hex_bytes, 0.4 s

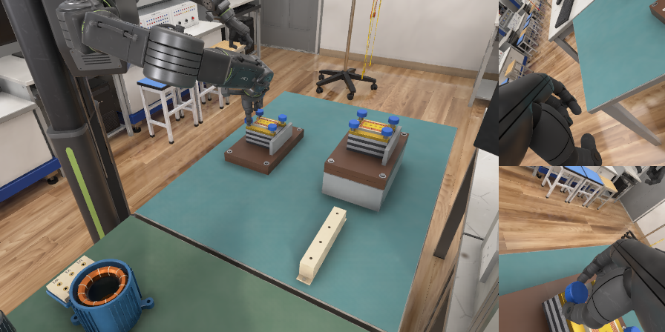R -20 507 944, -1 100 0, -10 0 99, 16, tips 13 20 104, 12 60 105, 5 38 59, -8 34 53, -17 33 48. L -46 435 1365, 0 100 0, -96 0 28, 16, tips 14 -20 90, 14 -59 92, 5 -36 62, -8 -34 55, -18 -33 50. Base. Camera 617, -2 58 81, 100 3 0

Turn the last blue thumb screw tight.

800800800800800800F417538857FE8B1784801800800800800800800800800800800800800800800800CF2800800800800800800800800800800800800800800800800800800
